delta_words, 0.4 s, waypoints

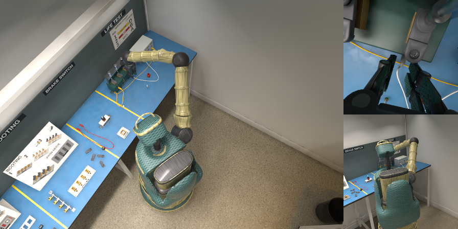R -364 1770 1230, 0 100 0, 54 0 84, 30. Base. Camera 1847, -1 90 43, 100 1 0

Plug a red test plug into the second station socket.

R left 6 up 42 near 54 tipaway 11 tipleft 3 B500500500
